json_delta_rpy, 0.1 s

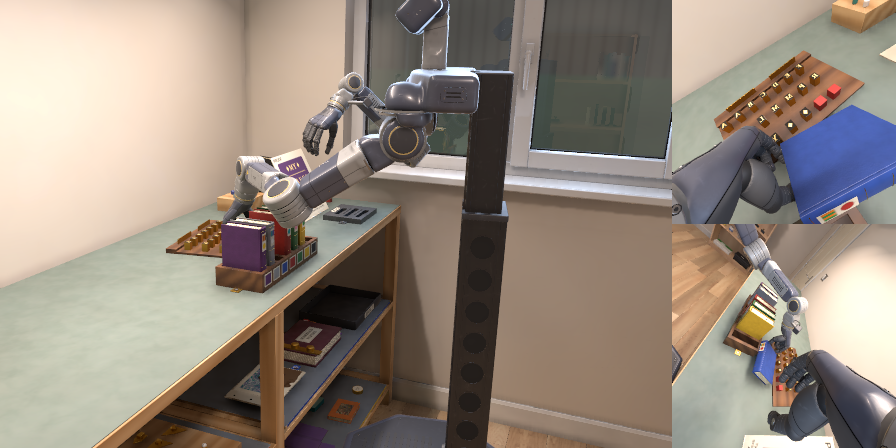R 386 -297 264, 14 0 -99, 46 88 7, 42, tips 15 18 124, 21 75 125, 4 75 125, -12 76 122, -28 78 109. L 543 -47 37, -33 -14 -93, -93 23 30, 17, tips 14 -25 124, 15 -70 125, 7 -43 74, -10 -40 66, -21 -39 60. Base. Camera -56 1622 590, 19 -94 -28, -98 -20 2

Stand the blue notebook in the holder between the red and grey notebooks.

{"left": {"position": {"x": -0.7, "y": -5.8, "z": -0.5}}}
